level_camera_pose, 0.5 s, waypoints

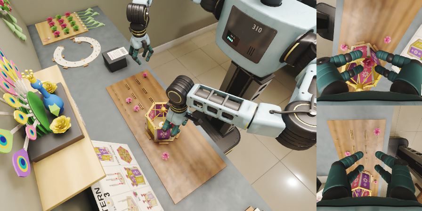R -83 579 667, 0 100 0, 85 0 53, 25, tips 19 -20 131, 19 21 131, -19 21 131, -19 -21 131. L 73 629 318, 4 100 -6, -62 -2 -79, 23, tips 19 20 109, 19 -20 109, -19 -20 109, -19 20 109. Base. Camera 789, 0 83 56, 100 0 0
R479645417500600500585500553025t500500500i500500500m500500500r500500500 L518657330504600494438498421023t500500500i500500500m500500500r500500500 B500500500

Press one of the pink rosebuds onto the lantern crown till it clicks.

Rm500501500r500499500 L518658330501600499438500421006t500490500i500509500m500509500r500491500 B499500500
